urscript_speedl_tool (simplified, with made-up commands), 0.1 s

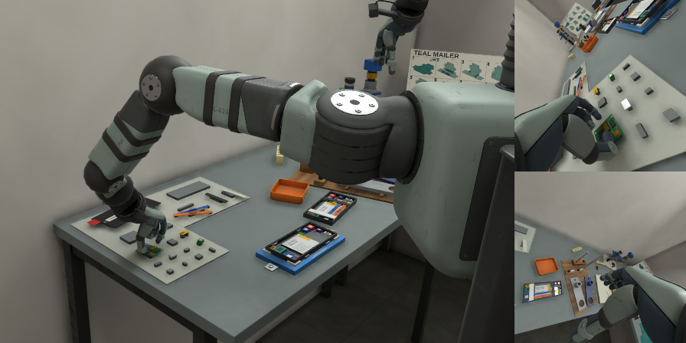R 289 216 1161, 0 100 0, -9 0 100, 81, tips 13 -10 103, 18 89 104, 3 90 105, -11 90 102. L -195 601 999, 0 100 0, -42 0 -91, 14, tips 14 -21 91, 15 -58 92, 5 -36 62, -8 -33 55. Base. Camera 618, 2 38 92, 100 -5 0

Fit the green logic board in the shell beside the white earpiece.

right: speedl(in_tool([0.000, 0.000, 0.000, 0.00, 0.00, 0.00]), a=5)
right: rq_move(0)
right: set_thumb([0.000, 0.000, 0.000])
right: set_index([0.000, 0.000, 0.000])
right: set_middle([0.000, 0.000, 0.000])
right: set_ring([0.000, 0.000, 0.000])
left: speedl(in_tool([-0.001, 0.001, 0.007, 0.00, 0.00, 0.00]), a=5)
left: rq_move(210)
left: set_thumb([0.000, 0.000, 0.000])
left: set_index([0.000, 0.000, 0.000])
left: set_middle([0.000, 0.000, 0.000])
left: set_ring([0.000, 0.000, 0.000])
set_base([0.000, 0.000, 0.00])
